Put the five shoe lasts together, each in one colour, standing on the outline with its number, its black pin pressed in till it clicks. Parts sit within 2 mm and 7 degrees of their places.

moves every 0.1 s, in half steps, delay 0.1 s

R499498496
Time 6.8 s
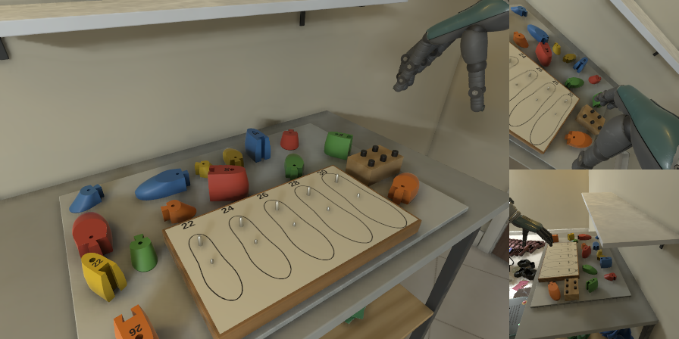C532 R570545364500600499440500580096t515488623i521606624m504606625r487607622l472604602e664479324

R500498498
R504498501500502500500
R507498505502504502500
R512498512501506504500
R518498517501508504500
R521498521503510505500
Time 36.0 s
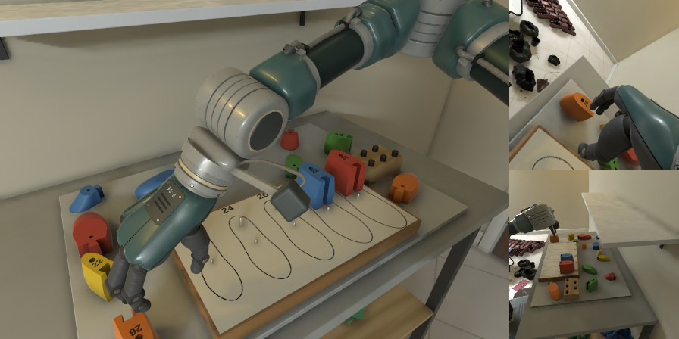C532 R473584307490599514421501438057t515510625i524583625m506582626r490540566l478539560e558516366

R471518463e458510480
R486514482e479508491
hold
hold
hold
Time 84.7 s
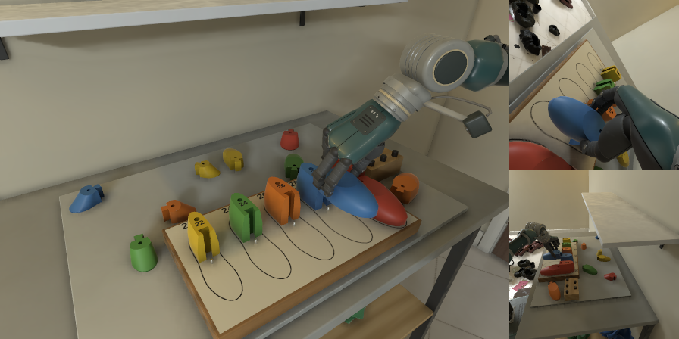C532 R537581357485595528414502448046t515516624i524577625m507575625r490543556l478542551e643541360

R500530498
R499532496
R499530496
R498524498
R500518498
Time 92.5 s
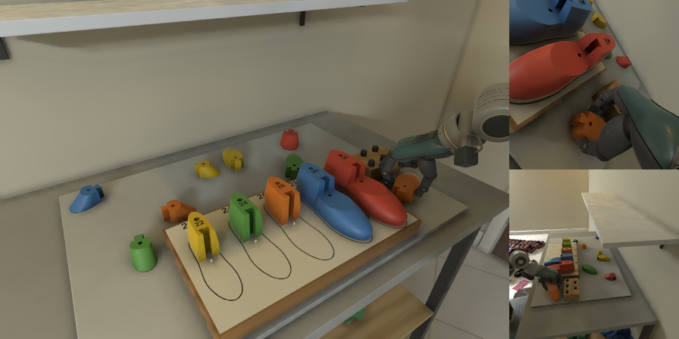C532 R578599381511599513422500563040t515517625i523571625m507573625r490541557l479541552e663575327

R470448498495534495500r500502499e481422574
R465450493492542497500
R464452487492544497500
R464452481494546497500
R463456474494546497500
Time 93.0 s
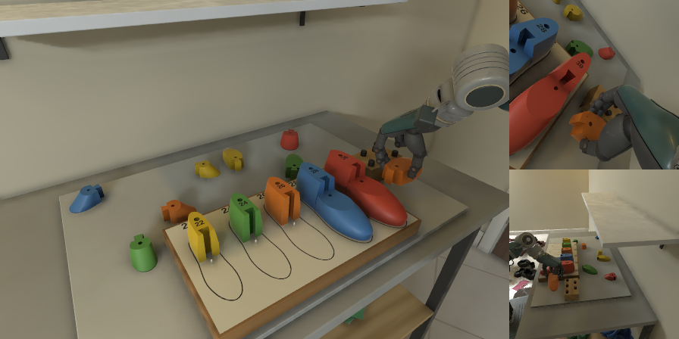C532 R571587380517599503446507584040t515517625i523571625m507573625r490543556l478542551e656555347

R460462468494546497500
R458468466494548497500
R455474463496550499500
R451478463496552499500
R447484462494552499500e405420531
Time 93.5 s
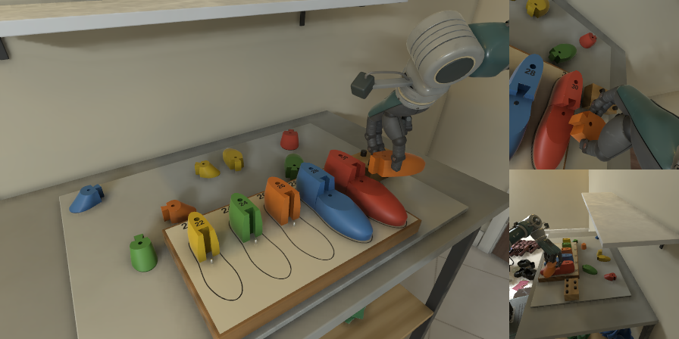C532 R560578372517598490487512598040t515517625i523571625m507573625r490543556l478542551e638530362

R443488461494552499500e404428522
R441490461494552501500e403444516
R439494461494552501500e407454511
R439496463494552501500
R439496463495552503500
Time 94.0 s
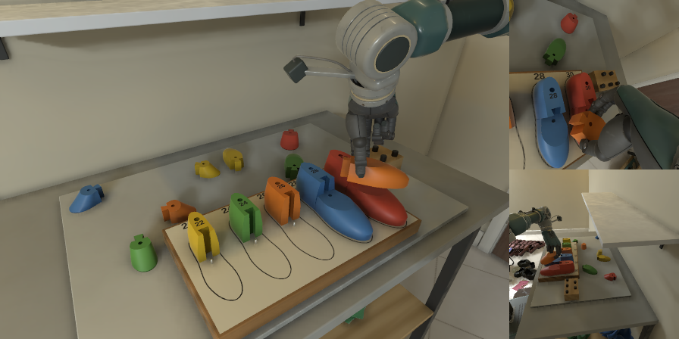C532 R544575362509597478535517592040t515517625i523571625m507573625r490543556l478542551e610512368

R438498465495552503500e422472497
R438500467495550503500e425464485
R440500471495548503500e434470484
R445500474495542503500e445486490
R460508480497532504500
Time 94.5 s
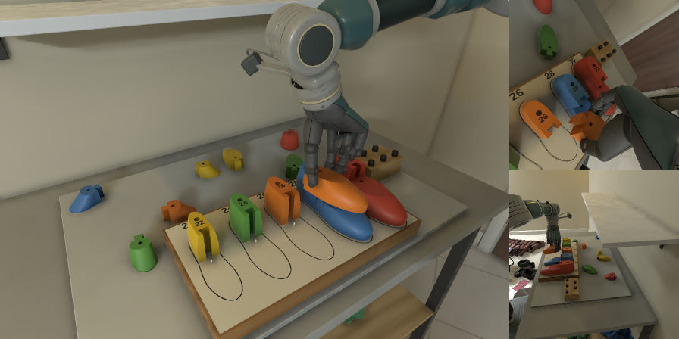C532 R527575353495596473573522565040t515517625i523571625m507573625r490543556l478542551e588503366

R475512488498522502500
R489506492
R497502495500502502500
hold
R500498498
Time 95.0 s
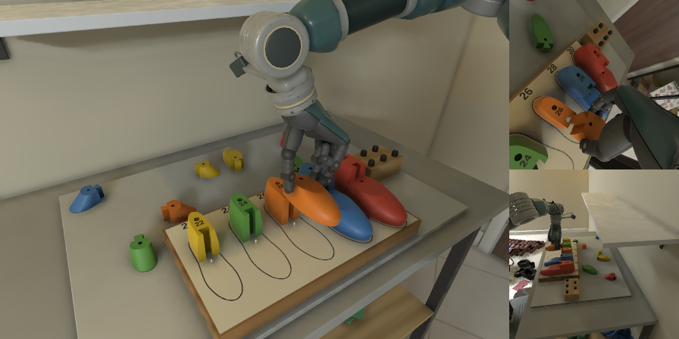C532 R521577351489596472582524551040t515517625i523571625m507573625r490543556l478542551e582503366

hold
R500504498498500500500
R500512498
R500512500498502500500
R500506500
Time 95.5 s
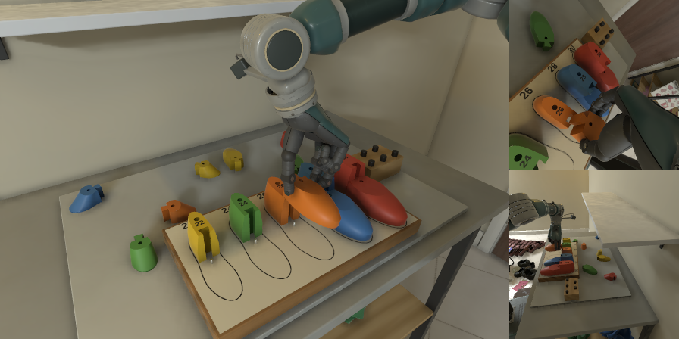C532 R521578351489595472582525551040t515517625i523571625m507573625r490543556l478542551e582504367

R502500500500500498500
R502498498503498496500
R500500498507496491500
R498500498510496487500
R494500497508498489500
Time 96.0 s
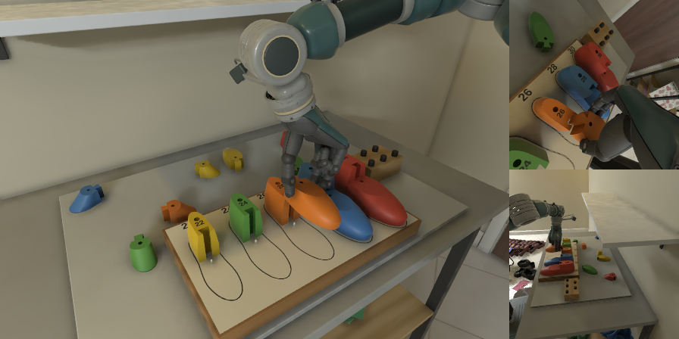C532 R521579351492596473583521552040t515517625i523571625m507573625r490543556l478542551e580504366

R496500497507498491500i499485496m498484495
R497502495507500491500
R495502493505502491500
R495504493505502491500e473492488
R495504495505502493500e474486484
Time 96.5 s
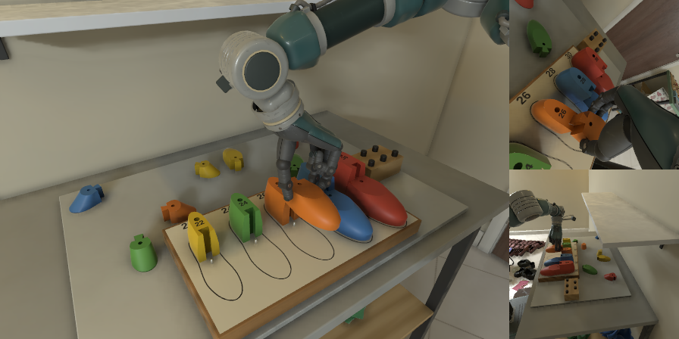C532 R520580351502598480584510554040t515517625i524571625m506573626r490543556l478542551e573503364

R497500495503502496500
hold
hold
hold
hold
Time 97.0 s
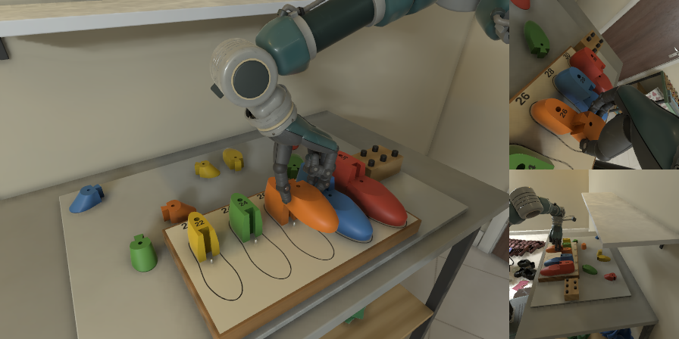C532 R520581351505598481585506553040t515517625i524571625m506573626r490543556l478542551e569501362

hold
hold
R501500496
hold
R501498496
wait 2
R499512496503502494500
R497524495506502489500
R497530495503502490500
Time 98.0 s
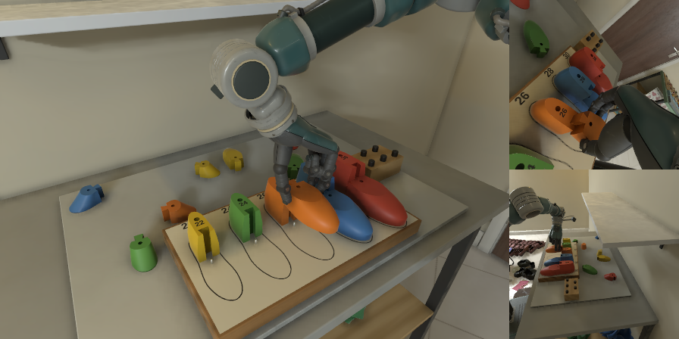C532 R520581351506598482585504552040t515517625i524571625m506573626r490543556l478542551e568501362

R499530496
R500530498
R500528498
R500524498
R501518496
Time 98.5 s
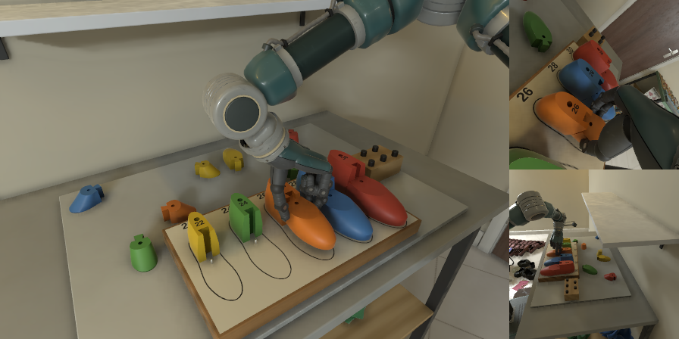C532 R520590350510598483586500552040t515517625i524571625m506573626r490543556l478542551e563505363

R500512498
R500510498
R500508498
R500504498
hold
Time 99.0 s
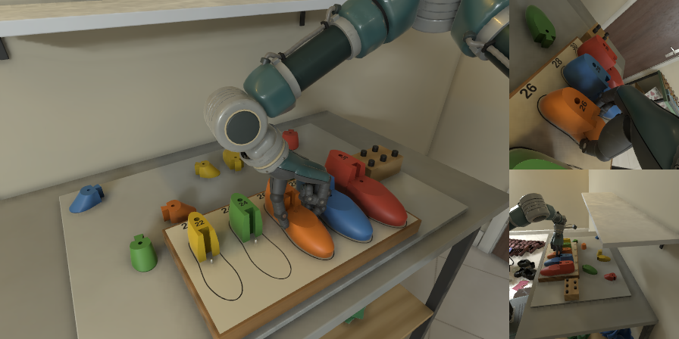C532 R520594350510598483586500552040t515517625i524571625m506573626r490543556l478542551e562507363

hold
Rt501517497i499492498m500492498
Rt501500500i500499500m500499500
Rt500499500i500501500m500501500
R501498496t500499500i500502500m500502500
R499496496t500499500i500502500m500502500
R501492496t500498500i500503500m500503500
R502472498502502500500t500495500i500508500m500506500r500498503l500499501
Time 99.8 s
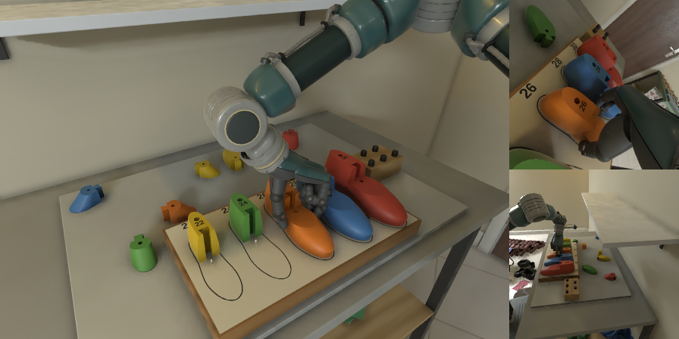C532 R520593350510598483586500552046t515513625i524574626m506576626r490543556l478542551e562507363

R506452499502504500500t500498500i500507500r500499503l501498505
R513438506500510502500t500500499r500498506l500499504e533468493
R521438519500518502500t500502500r500500504l500499502e540458486
R523450550502522502500m500500499r500500502l500500502e542464490
R521470578502524502500r500500502e540490504
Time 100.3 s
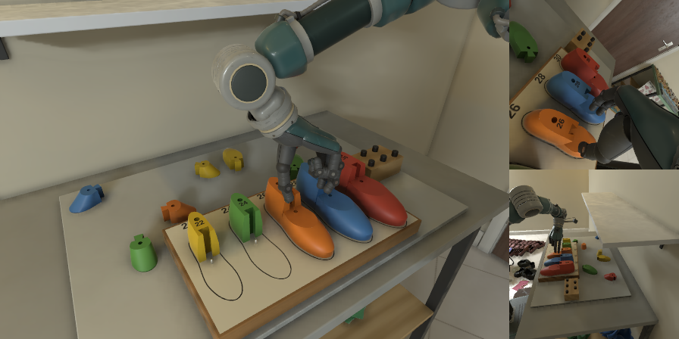C532 R523580354507598483590501543054t515512624i524581626m506581626r490541562l478540555e569500361

R516494601500526502500r500500502e530516518
R508516612499528504500r500500502l500500502
R492534610501530504500r500500502e497554534
R483548603501530506500
R487552601501532508500r500499501l501500501
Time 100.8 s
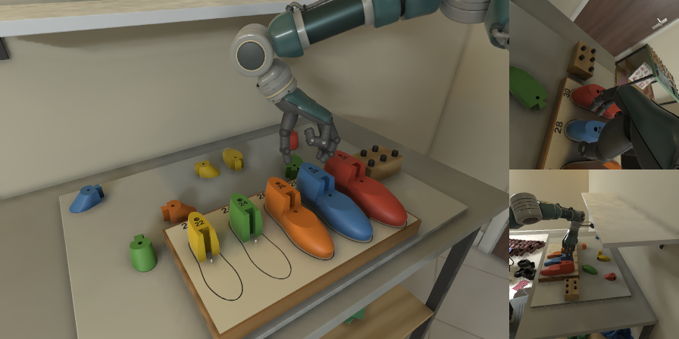C532 R524583382499598482598504518054t515512625i524581626m506581625r490541565l478540558e575505366

R498544601501534510500r500499501
R505526590503532510500
R508512574503526510500l500499501
R503512547501516508500
R501520522501508504500
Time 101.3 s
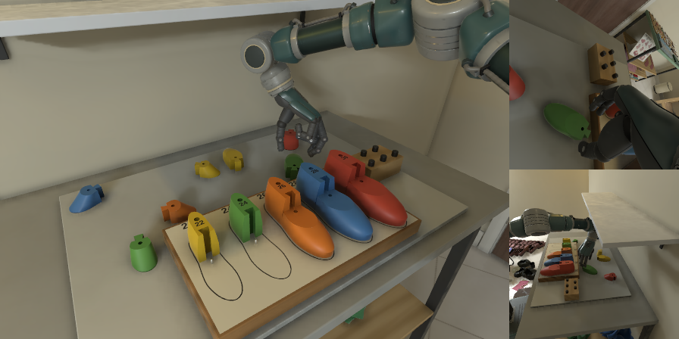C532 R524591407486598483599512491054t516512625i524581626m506581625r490540566l479539559e572518371

R499516506
hold
hold
hold
R498512498500502500500t500497500i500503500m500503501
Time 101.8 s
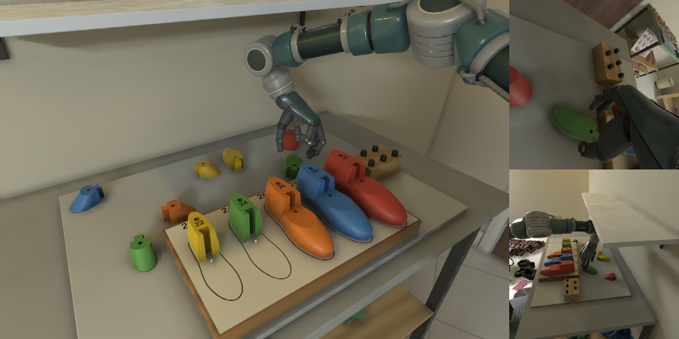C532 R524594409485598484598514489054t515512625i524581626m506581625r490540566l478539560e571521372

R498526498
R498532498m500502500
R500528498
R500520498e501522504
R500510498
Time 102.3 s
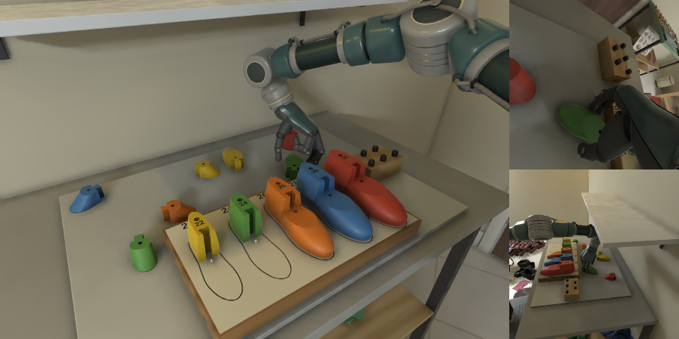C532 R524601409485598484598514488059t515510625i524584626m506584625r490540566l478539560e570524373

hold
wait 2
R501500496t500505500i500495500m500495500
hold
Ri500495500m500495500
R500500498t500504500i500495500m500495500
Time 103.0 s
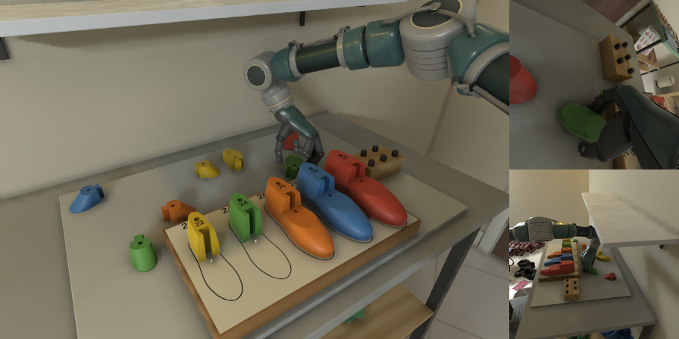C532 R524602409485598484598514488052t515513625i524580626m506580625r490540566l478539560e570526374

Rt499504500i500495500m500495500
Rt499504500i500494500m500495500
Rt500500499i500494500m501495500
Rt501506499i499497499m500498499
Rt502519496i499493498m500494497r500500498l501501498
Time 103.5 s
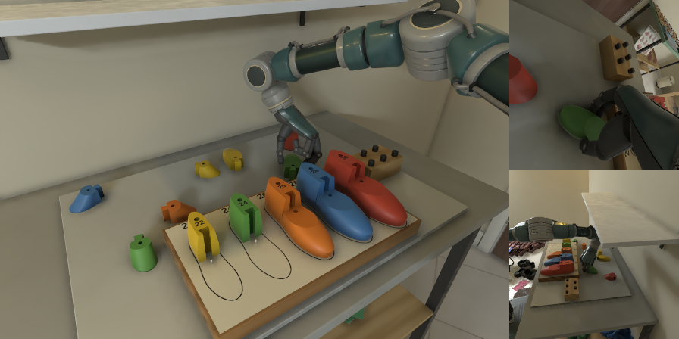C532 R524602409485598484598514488043t515516625i524573626m506573626r490540566l478539560e570526374

Rt502531493i498488497m499489496r500500497
Rt502532491i498485496m500486495r500500497l501500497
Rt502531491i498483496m500485495r500500497l501500497
R501496496r500500497
R499484494502492500500r500500497l500500498
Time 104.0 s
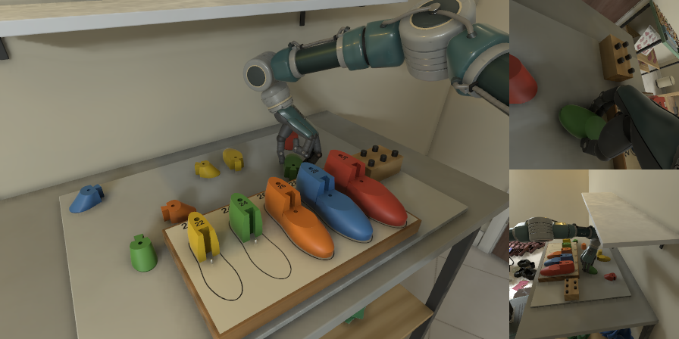C532 R524602409485598484598514488039t515519624i524573625m506573625r490540562l479539556e570526374

R495472491502484500500m499484495r500500497l500500498
R488468484500472498500
R485468480501460496500r500501497l500501498
R481470475501452496500
R480470473501448496500
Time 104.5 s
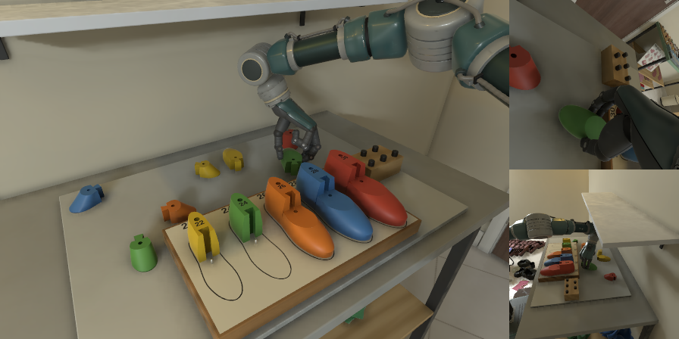C532 R522596406489598482599512508039t515519624i524573625m506573625r490540558l479540553e570522372

R480470471501448496500r499501499l500501499e494470487
R480470471503448496500e498468488
R482472471503448496500e502470488
R484474469503446496500r500502499l500501499
R484472467503446496500
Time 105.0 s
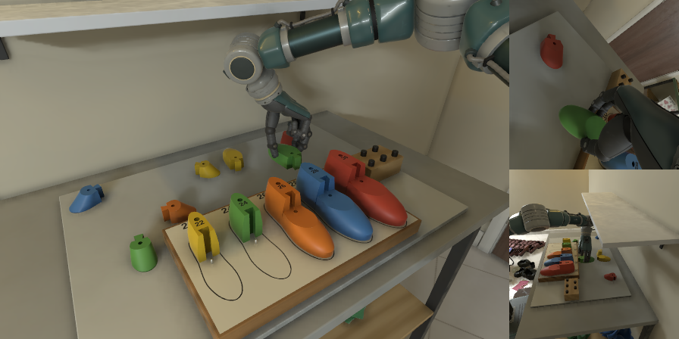C532 R517588399502598481584509554039t515519624i524573625m505573625r490541557l478541552e570513369

R483472467502448498500
R483474467502448498500
R484476467502448498500
R487476466502448498500e518476490
R487478464504448499500e518476490
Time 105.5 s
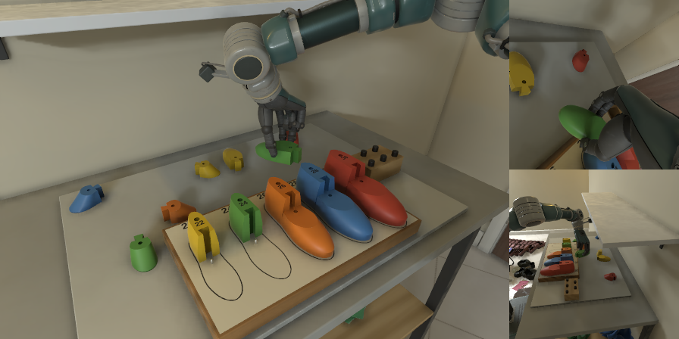C532 R513582391513598487547506588039t515519624i524573625m505573625r490543556l478542551e574507367

R487480464504448499500e522490499
R487482464502448498500e531508511
R489486464502448500500
R489488462502448500500
R492488458504448501500
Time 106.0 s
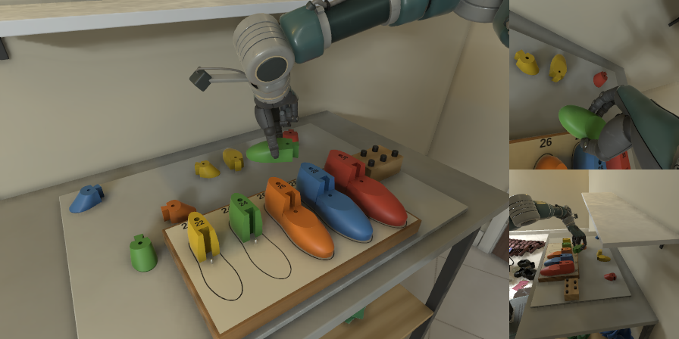C532 R510577383518598497500503600039t515519624i524573625m505573625r490543556l478542551e581505367

R492490456504448501500
R494492457502448502500
R494496457502448502500e538502503
R496498455502448502500e536504503
R497498453502446502500e538510503
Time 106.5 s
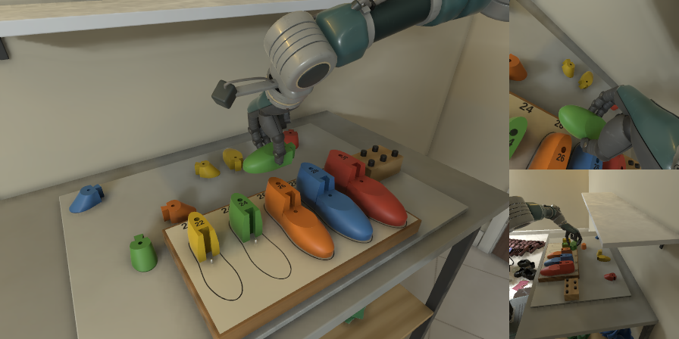C532 R508575372515598509452500588039t515519624i524573625m505573625r490543556l478542551e590504367

R496500455502446502500
R498500455502448502500
R496500455502448502500
R497500453502448502500
R498500455501448504500e536518503
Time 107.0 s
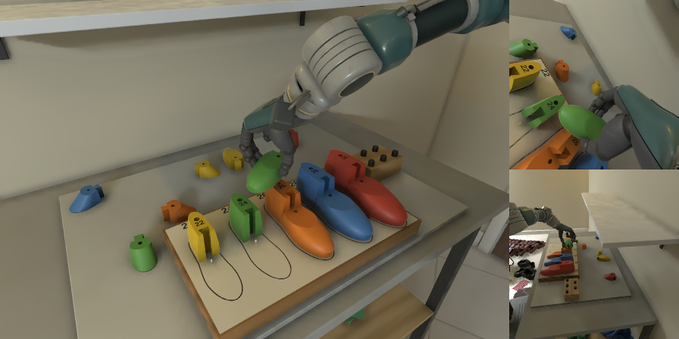C532 R506575361507598517416497554039t515519624i524573625m505573625r490543556l478542551e600508369

R498500455499448504500e536516503
R498500455499448504500e530518502
R496500457500446502500
R498500457500446502500
R498500457499448504500
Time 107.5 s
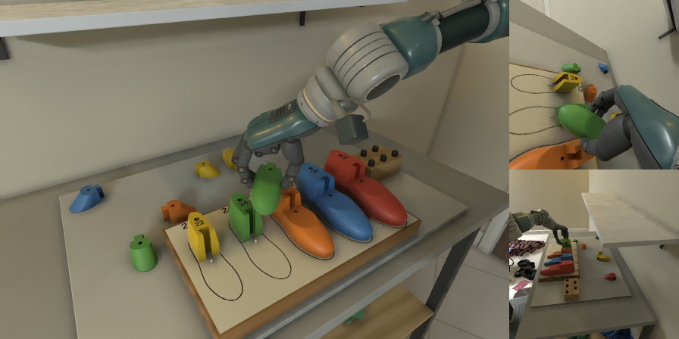C532 R505575349496598518400494507039t515519624i524573625m505573625r490543556l478542551e607512369

R498502457499448504500
R498502459500450502500
R497504463498454502500e499516506
R499506467498460502500e497516506
R499508476500470502500
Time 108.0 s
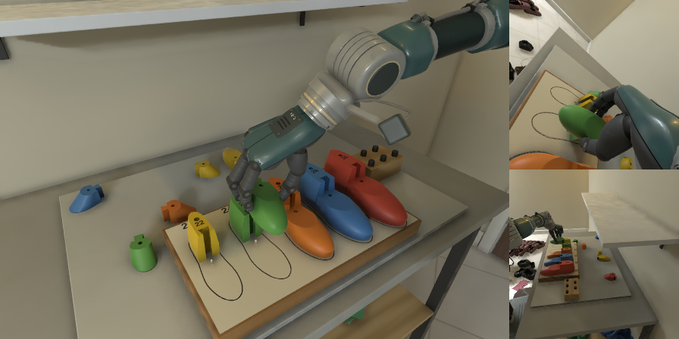C532 R504576339486598512408491462039t515519624i524573625m505573625r490543556l478542551e609517371

R500510484500482502500
R499506492500492500500
hold
hold
R501500496
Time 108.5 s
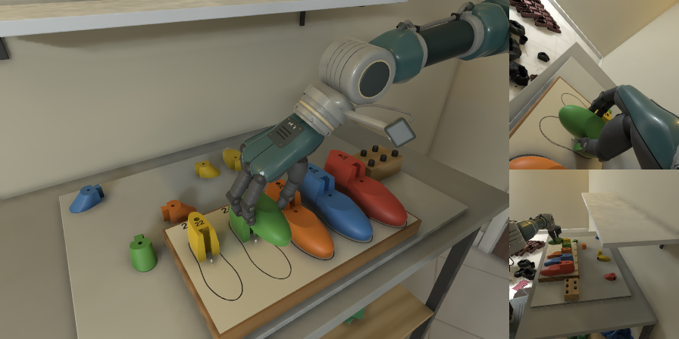C532 R504578335483598509415490448039t515519624i524573625m505573625r490543556l478542551e608519372

hold
R502500498498498500500
R504502499
R504506499
R503512496
R500510498
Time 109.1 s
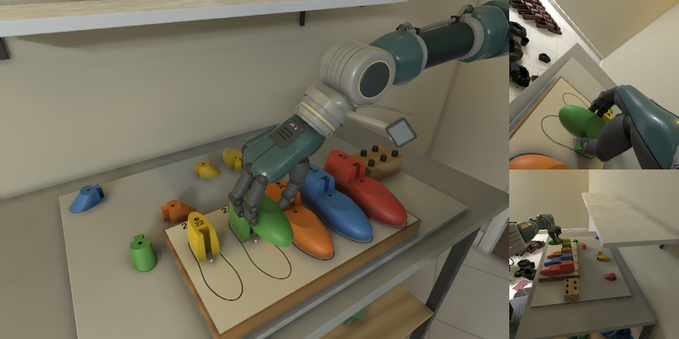C532 R505578335483598508416490447039t515519624i524573625m505573625r490543556l478542551e608521372

R500506500t501531491m500485495
R502502500502498498500
R502500500503498496500
R500500498505496491500
R499502496510496487500
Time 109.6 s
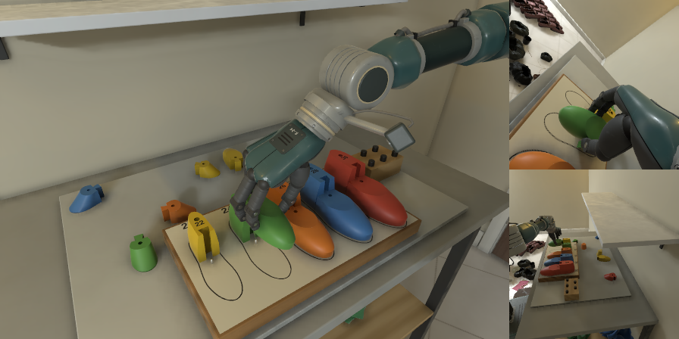C532 R505580336484598509416492447039t514519624i524573625m506573625r490543556l478542551e608521373

R497502495510498487500
R496502497507498491500
R496502497505500491500
R495504495505502491500
R493504493505504491500
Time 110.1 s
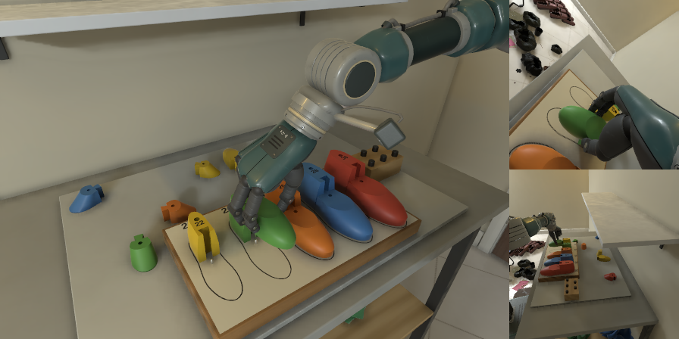C532 R505581336494599516417504444039t513519624i524573625m506573625r490543556l478542551e602517372

R495502493505504493500t504531491e480480495
hold
R499500496
hold
hold
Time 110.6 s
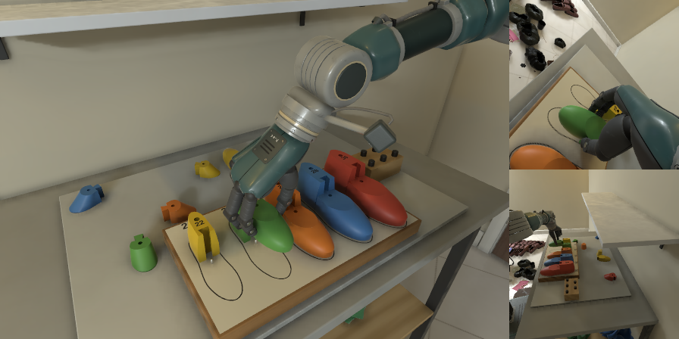C532 R504582336500598519416510447039t514519624i524573625m506573625r490543556l478542551e597513372

R497516495505504495500
R495534493508508489500
R495542493
R499540496
R502530498
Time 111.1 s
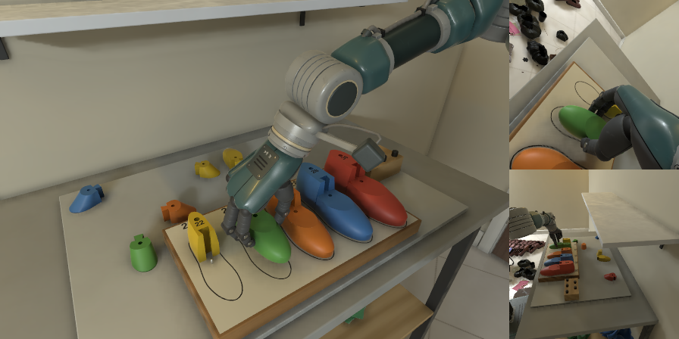C532 R503588335505597522415516450039t514519624i524573625m506573625r490543556l478542551e592513372

R500520498e494502501
R499514496e494500499
R501510496
R500508498
R500506498
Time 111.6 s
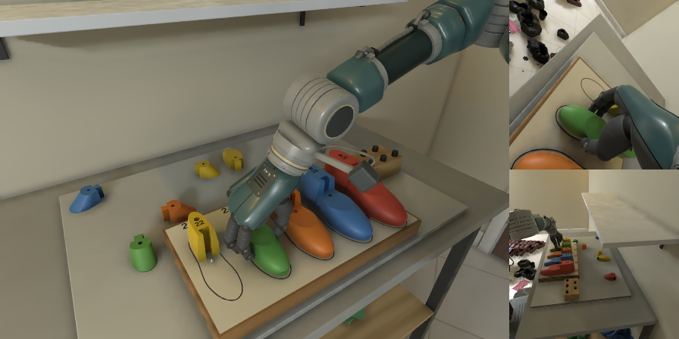C532 R504594335505597522415515450039t514519624i524573625m506573625r490543556l478542551e590514372

hold
hold
Rt502516497i499492499m500492498
R500500498t500501500i500499500m500499500
Rt500499500i500501500m500501500
Rt500499500i500502500m500502500
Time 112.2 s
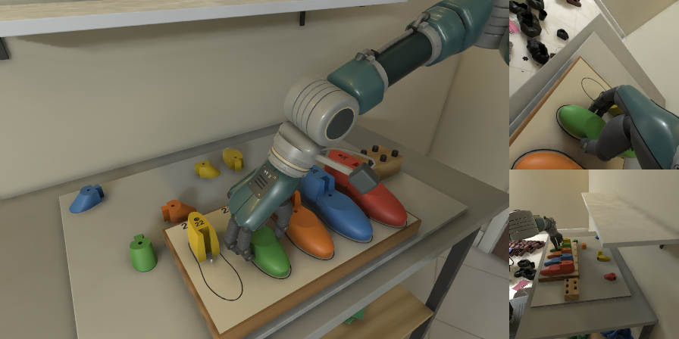C532 R504594335505598521415515450041t515518624i524574625m506573625r490543556l478542551e590515372

R500498498t500499500i500502500m500502500
R500492498t500498500i500503500m500503500
R495474503500502500500t500493500i500509500m500508500r500498504l501498502
R488460514t500492500i500509500m500509500r500499503l500499503
R472460542500504502500i500506500r500498507l501498506
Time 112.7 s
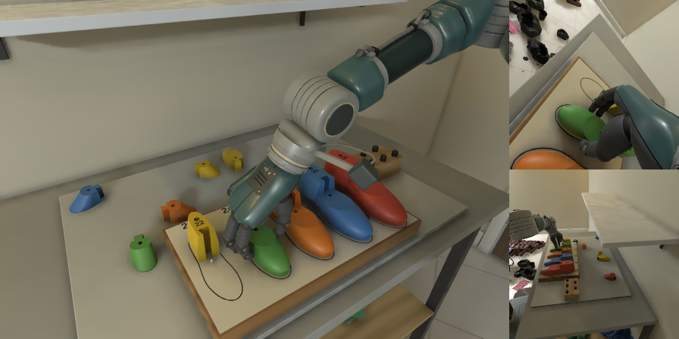C532 R503592336505598521415515450050t514514625i524579625m506579625r490542557l478542551e591514372

R458472569497506504500t501498500r500499505l500499504e503514507
R454488594497508506500r500500504e501524510
R458498611497508508500r500500502l500500502e500532512
R469506619497508508500r500500502e504538513
R480512622499508506500
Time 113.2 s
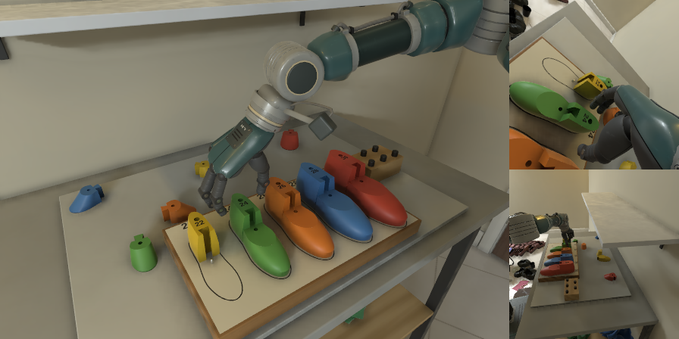C532 R493586356502598519411511455062t515508625i524585625m506585625r490541564l478540557e591518374

R486514623499508506500r500499501l501500501
R488514624499508506500
R490514624499508506500r500500501e487538508
R491514622501508508500l500499501e477536507
R491514616501508508500e469538506
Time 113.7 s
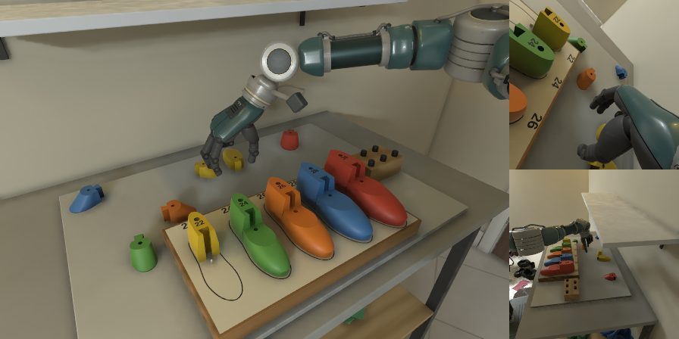C532 R489590391498599516408505462062t515508625i524585625m506585625r490540566l479540559e590529377

R493516604499506506500e459540504
R493518576499504504500e462530501
R495520546502504502500e472524500
R499512520
hold
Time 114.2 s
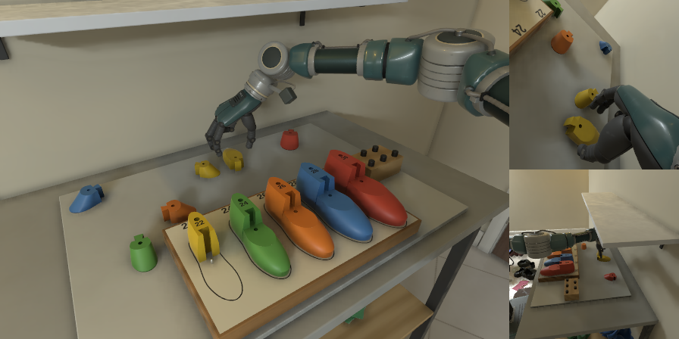C532 R487595415495599515406500466062t515508625i524585625m506585625r490540566l479539560e582538378

R500498498
hold
R498502498t500503500i500497500m501497500
R498510498t500505500i500495500m501495500
R498522500i500495500m500495500
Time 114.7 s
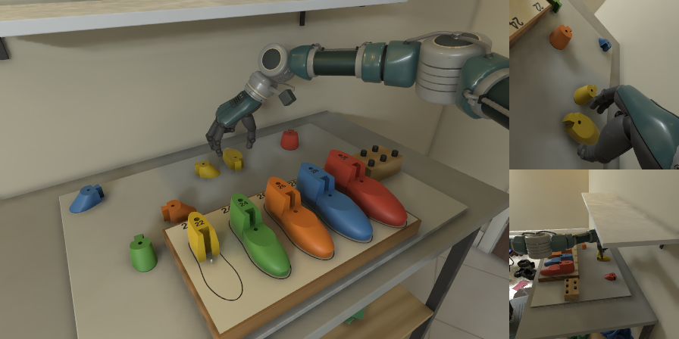C532 R487596416495599516406500467061t515509625i524584625m506585625r490540566l479539560e581538378

R500526500502500502500t500504500i500495500m500495500
R500524498t500504500i500495500m500495500
R501516496t500504500i500495500m500495500
R501508496t500504500i500495500m500495500
Rt500504500i500495500m500495500
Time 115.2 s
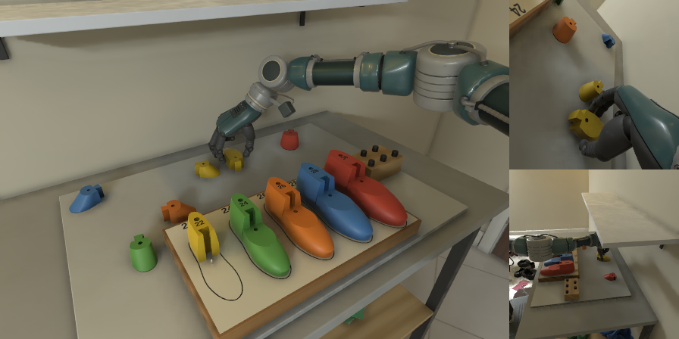C532 R487602417494598517406499467045t515516625i524576625m506576625r490540566l479539560e581542378

Rt500504500i500495500m500495500
Rt500505500i500495500m500498500
R500500498t500501500i500499500
Rt500512498i499495499m500495499r500500498l500501499
Rt502524494i498489497m499489496r500500497l501500497
